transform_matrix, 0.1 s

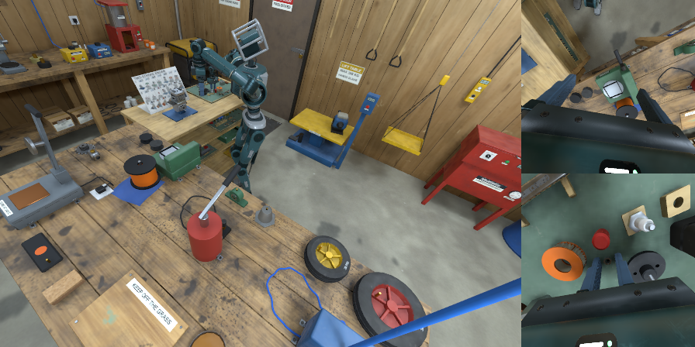R 234 -687 883, 0 0 -100, 87 50 0, 25. L 390 357 1351, 0 0 -100, 0 100 0, 110. Base. Camera 433 1571 1887, -26 -67 -69, -96 25 12
right matrix: -0.497 0.868 0.001 0.234 0.868 0.497 0.003 -0.687 0.002 0.002 -1.000 0.883; gripper: 0.025
left matrix: -1.000 -0.002 0.004 0.390 -0.002 1.000 -0.003 0.357 -0.004 -0.003 -1.000 1.351; gripper: 0.110
base: 0.000 0.000 0.000

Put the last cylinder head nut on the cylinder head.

right matrix: -0.498 0.867 0.001 0.234 0.867 0.498 0.002 -0.687 0.001 0.002 -1.000 0.882
